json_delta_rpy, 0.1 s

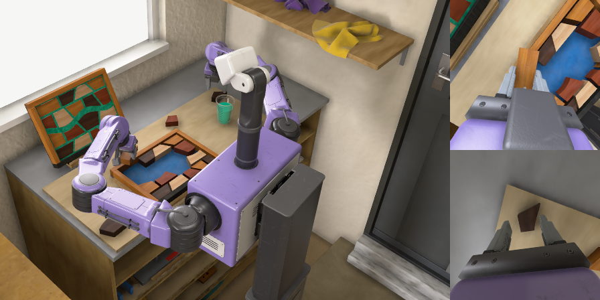R 594 -620 75, 10 -20 -97, -91 -41 -1, 60. L 572 -51 101, 17 -40 -90, -92 -39 0, 38. Base. Camera -550 1019 1457, 42 -63 -65, -81 -59 5

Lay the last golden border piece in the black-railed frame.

{"left": {"position": {"x": -6.0, "y": 3.0, "z": -4.4}, "rotation": {"roll": 0.0, "pitch": -0.1, "yaw": -5.7}, "grip": 0.38}}
